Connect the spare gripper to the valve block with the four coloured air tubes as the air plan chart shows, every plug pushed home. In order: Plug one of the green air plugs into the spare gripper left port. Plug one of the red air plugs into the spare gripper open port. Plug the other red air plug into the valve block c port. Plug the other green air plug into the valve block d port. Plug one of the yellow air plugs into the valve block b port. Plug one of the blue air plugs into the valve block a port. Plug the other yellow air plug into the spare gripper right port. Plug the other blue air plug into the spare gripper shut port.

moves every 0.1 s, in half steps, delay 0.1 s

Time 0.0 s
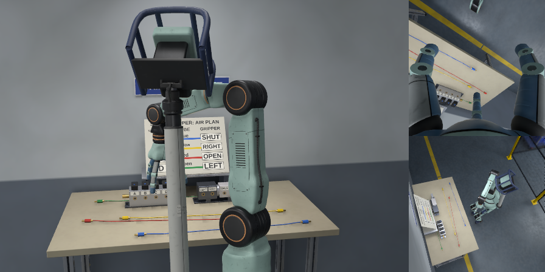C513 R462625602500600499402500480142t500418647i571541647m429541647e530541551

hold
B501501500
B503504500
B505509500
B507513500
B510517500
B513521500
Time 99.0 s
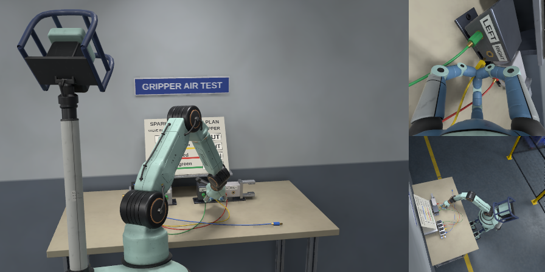C513 R513686714494569573584464541002t500491633i504503631m491507634e482573629

R500500500511498502500
R500500502521496503500
R500500502521496503500
R500502500514496502500
R500500500508496501500
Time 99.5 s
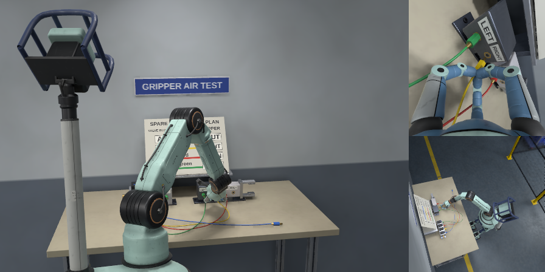C513 R513686715492560580584461538002t500491633i505503631m491507634e485575630

R500500500504498501500
hold
hold
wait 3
R499500504500502500500
R499500508
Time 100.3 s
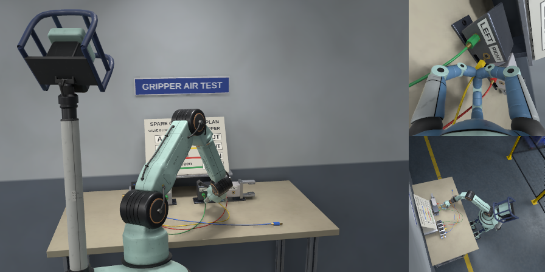C513 R512686715490557582583460538002t500491633i505503631m491507634e486576630

R499500508498502500500
R497502509
R498500511
R498500511
R498500512
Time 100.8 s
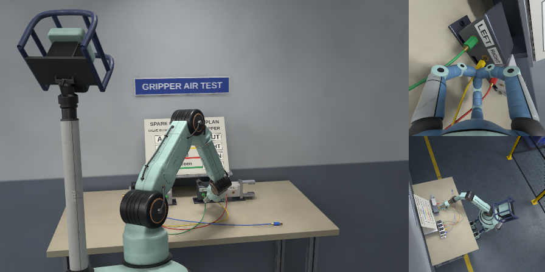C513 R512686717491557581584460537002t500491633i505503631m491507634e485576631

R499498516
R497498521t500506496i497498498m508495494
R497500521t500507496i496497497m508494494
R496500525m509494493
R496500527
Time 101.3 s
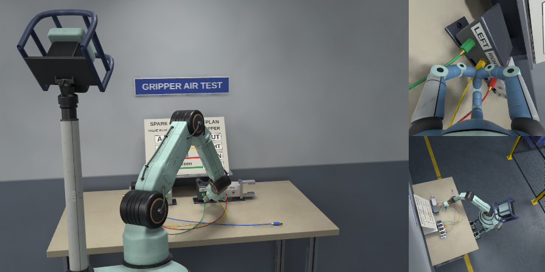C513 R512686719491558581584460537002t500490633i504503630m491506633e485577632

R497500521
hold
R498500512
R499500504
R500500500
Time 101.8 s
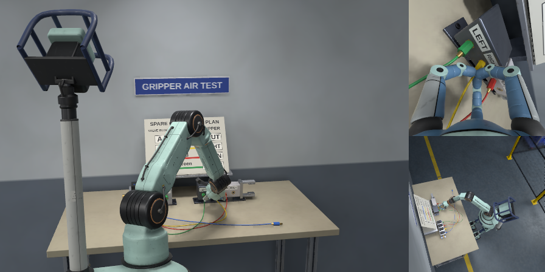C513 R512686720491558581584460537002t500490633i504503630m490506633e485578633

R501500496
R501500496
Rt500505496i498498498m507495495
Rt500506496i497497498
Ri496497497m508494494
Rt500507495m509494493
Ri495496496
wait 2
Rt500505496i497497497m507494494
Rt500499497i503501499m501498496
Rt500493499i509505501m495502498
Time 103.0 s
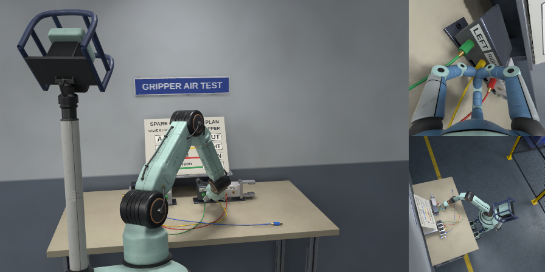C513 R512686720491557581584460537001t500491633i505503631m491507634e485577632

R501496496t500490499i512506502m492503499
R501490484t500490501m491504501
R503482471500502500500t500493501m495502501
R509476458498512500500t500496501
R516472449498524502500t500500501
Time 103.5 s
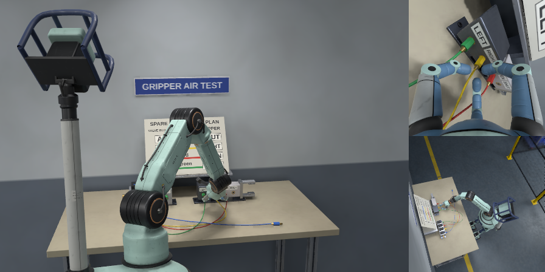C513 R513683715493557582585460536023t500479633i516509632m483510633e485575630

R527474441496538503500t500502500
R540480437495548505500
R551488439493550505500
R560494442493552505500
R562496443493554505500
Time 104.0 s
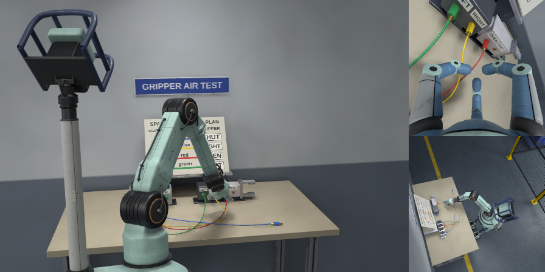C513 R524678699522561576593464502023t500481633i517509633m483510633e479564622

R562498443495554505500
R560498446494552503500
R562496445492552503500
R564496445493554505500
R564496447493554505500
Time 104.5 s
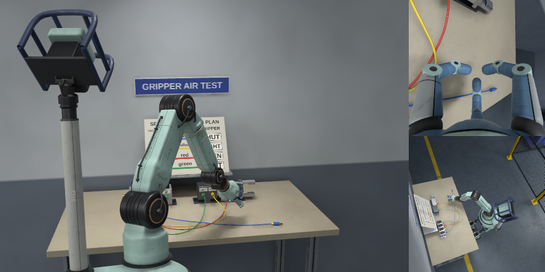C513 R541677683551567554585468459023t500481633i517509633m483509633e477560618

R565498449494554503500
R565502449494554503500
R565512453493552505500
R565524461493552505500
R557536477494548503500
